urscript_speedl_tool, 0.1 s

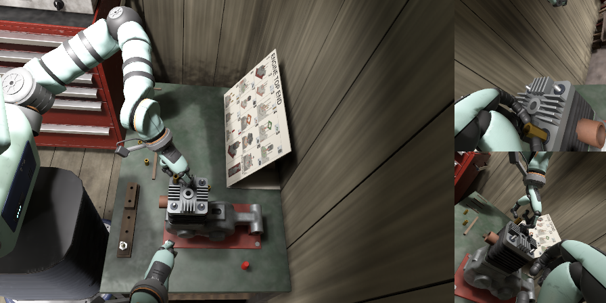R -40 715 146, 7 98 20, 34 -21 91, 14, tips 14 20 91, 14 58 92, 6 36 62. L -33 754 367, 3 100 -3, -85 4 52, 11, tips 14 -23 90, 15 -56 91, 5 -37 56. Base. Camera 1797, 11 85 52, 99 -13 0

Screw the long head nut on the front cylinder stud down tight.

speedl(in_tool([0.000, 0.000, 0.000, 0.00, 0.00, 0.00]), a=5) # right
rq_move(211) # right
set_thumb([0.000, 0.000, 0.000]) # right
set_index([0.000, 0.000, 0.000]) # right
set_middle([0.000, 0.000, 0.000]) # right
speedl(in_tool([0.000, 0.004, 0.001, 0.03, -0.09, -2.15]), a=5) # left
rq_move(220) # left
set_thumb([0.000, -0.024, 0.001]) # left
set_index([-0.007, 0.023, 0.007]) # left
set_middle([0.000, 0.006, 0.024]) # left
set_base([0.000, 0.000, 0.00])
